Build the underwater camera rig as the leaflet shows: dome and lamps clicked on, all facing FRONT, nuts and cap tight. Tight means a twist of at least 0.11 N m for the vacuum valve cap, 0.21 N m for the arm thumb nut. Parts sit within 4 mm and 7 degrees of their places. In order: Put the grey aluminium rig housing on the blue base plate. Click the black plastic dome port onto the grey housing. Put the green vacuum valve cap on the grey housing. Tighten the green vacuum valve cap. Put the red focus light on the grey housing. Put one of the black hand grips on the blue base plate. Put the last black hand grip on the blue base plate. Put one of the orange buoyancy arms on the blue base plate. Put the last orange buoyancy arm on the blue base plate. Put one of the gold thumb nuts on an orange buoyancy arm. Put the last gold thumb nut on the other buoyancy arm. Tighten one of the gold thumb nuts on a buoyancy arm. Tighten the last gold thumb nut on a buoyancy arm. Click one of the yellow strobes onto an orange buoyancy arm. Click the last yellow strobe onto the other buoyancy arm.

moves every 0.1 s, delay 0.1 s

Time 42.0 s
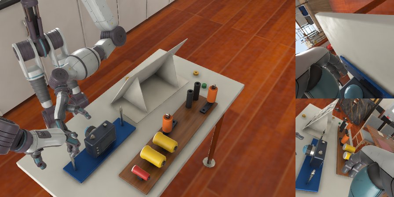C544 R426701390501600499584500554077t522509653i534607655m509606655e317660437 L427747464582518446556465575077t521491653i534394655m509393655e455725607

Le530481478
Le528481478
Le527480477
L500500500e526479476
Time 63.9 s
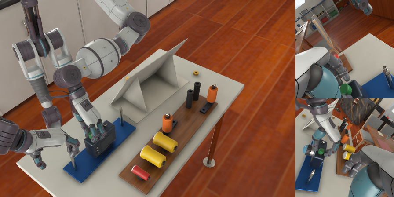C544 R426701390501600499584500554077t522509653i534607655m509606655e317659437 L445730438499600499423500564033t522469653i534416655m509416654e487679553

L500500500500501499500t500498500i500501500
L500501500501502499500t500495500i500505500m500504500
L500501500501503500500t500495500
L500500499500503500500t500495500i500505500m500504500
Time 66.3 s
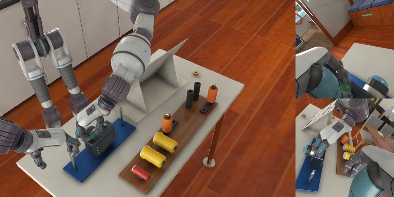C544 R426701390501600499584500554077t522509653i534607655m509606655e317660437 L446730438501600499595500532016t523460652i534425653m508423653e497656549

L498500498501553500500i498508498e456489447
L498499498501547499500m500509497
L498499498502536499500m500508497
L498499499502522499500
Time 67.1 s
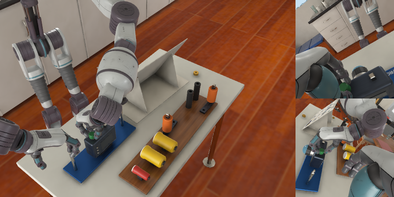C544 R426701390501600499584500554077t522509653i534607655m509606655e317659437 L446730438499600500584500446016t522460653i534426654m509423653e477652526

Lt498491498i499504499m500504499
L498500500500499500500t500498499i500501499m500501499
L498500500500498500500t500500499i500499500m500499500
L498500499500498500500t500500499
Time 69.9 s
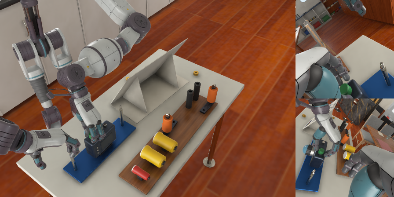C544 R426702390501600500584500554077t522509653i534607655m509606655e317660437 L445730438498600499430499572033t522469653i534415654m509415655e487682556

hold
hold
L500500501500500499500
hold
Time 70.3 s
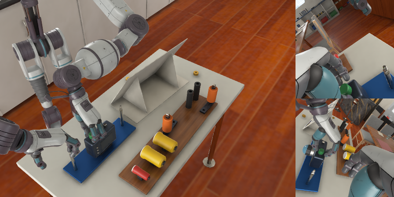C544 R426701390501600499584500554077t522509653i534607655m509606655e317660437 L445730438499600500423500564033t522469653i534415654m509415655e485682554

hold
L501501500500501500500t500497500i500502500m500504499
L501501500500502500500t500496500i500504500m500505499
L500501500500502500500m500505500
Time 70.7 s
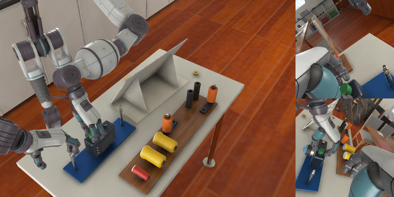C544 R426701390501600499584500554077t522509653i534607655m509606655e317660437 L445730438500600500424500564032t522468653i534415654m509416655e485682554

L500500499500502500500t500497500i500504500m500504500
L500500499500502500500t499497500i500504500m500504500
L500500500500504500500t499500500i500504500m500503500
L500500500500512500500t500498500i499500500m500501500
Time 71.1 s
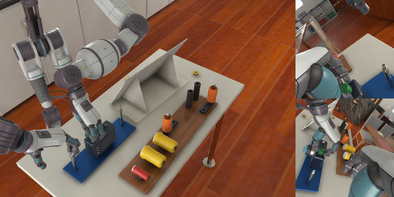C544 R426701390501600499584500554077t522509653i534607655m509606655e317660437 L446730438500600500425500566024t522465653i534420654m509421654e486682554

L500500500500522500500t502485495i499505498m500506497
L501500500500536500500t503475492i498509497m499511495e527481520
L501500501500546501500t503471490i499512496m499512494
L502499500500550501500t502470489i499511497m499514494
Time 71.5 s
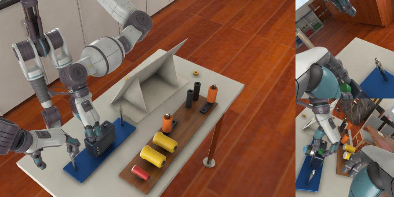C544 R426702390501600500584500554077t522509653i534607655m509606655e317660437 L445730438501600500441500581018t522462652i533424653m509424654e492678559

L502500500500548501500t501469488i498512496e525471514
L502499499499544502500i498513496m500515494
L501499499500539502500t500472489i498511496m500514494e516468499
L501500499500536502500t499475491i499510497m500513495
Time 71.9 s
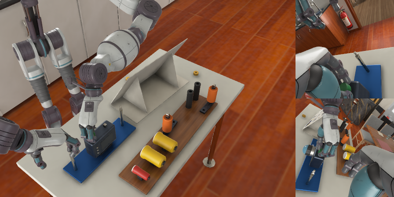C544 R426701390501600499584500554077t522509653i534607655m509606655e317660437 L445730438502600501511499599015t524460652i533425653m508424653e502667564

L502500499500535501500t499478492i499508497m499511496
L501499499500535501500t498481494i499506498m499509497
L501500498501534501500t497483495i499505498m499508497
L501500498501536501500t497486496i499504499
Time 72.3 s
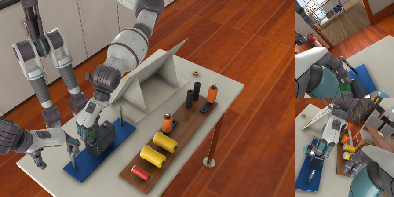C544 R426701390501600499584500554077t522509653i534607655m509606655e317660437 L445730438501600500557499582016t524460652i534425653m509424654e504659561

L501500498501539501500t497486496m500507497e484501474
L500500498501541501500t497487496e481495467
L500500498501545500500
L500500498501550500500
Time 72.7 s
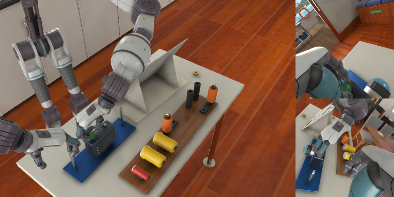C544 R426701390501600499584500554077t522509653i534607655m509606655e317660437 L446730438500600500591500542017t523461653i534425654m509424654e498659552

L500500499501553500500t497486495e460491447
L499500498501552499500
L499500498501544499500
L498499499502532499500t497484495i499506498m499510496
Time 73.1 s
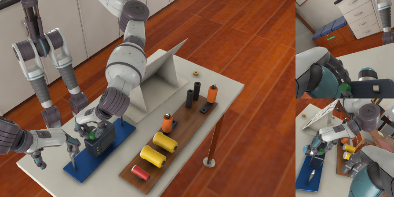C544 R426701390501600499584500554077t522509653i534607655m509606655e317660437 L446730438499600499596500473017t523461652i534424654m509423654e485656534

L499499499502518499500t498481494i498507497m499511496
Lt498480494i498508498
Lt498479494m500512496
L498499499500500499500t498479493i499509497
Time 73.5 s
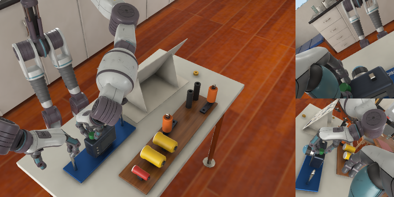C544 R426702390501600500584500554077t522509653i534607655m509606655e317660437 L446730438499600500584501446016t522461652i533425653m509423654e477654526

Lt498480493i499508497
Lt497483495i499506498m499509497
Lt499491497i499503499m499504498
L499500499500499500500t500499500i500500501m500501500
L499500499500498500500t500501500i500499500m501500500
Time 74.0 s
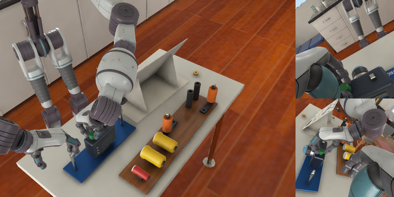C544 R426701390501600499584500554077t522509653i534607655m509606655e317660437 L446730438500600500584500446017t522461653i533425654m509423655e476654526

L499500499500497499500m500499500e503497501
L499500500500492499500i500499500e508498506
L499500500500484500500t499500500i500499500m500499500
L500500500500471501500t499504500i500495500m500495500
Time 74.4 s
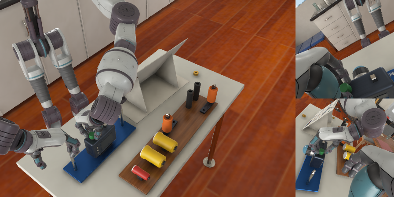C544 R426702390501600500584500554077t522509653i534607655m509606655e317660437 L446730438501600500587499451021t523463653i533423654m509422655e478653526

L500501500499458500500t499506500i500492500m500494500e535511539
L501500501499450500500t499506500
L501499502499448501500t499503500e540506550
L501499501498451502500
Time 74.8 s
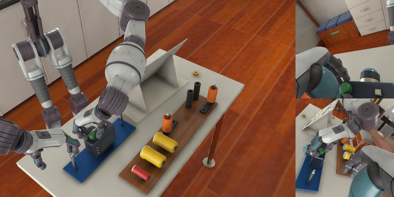C544 R426702390501600500584500554077t522509653i534607655m509606655e317660437 L445730438502600501600498501032t522469653i534416654m509416655e490657539

L500499501498456501500t500499500
L499500501498460501500e523494531
L499500500498463501500
L499500500498465501500e513500521
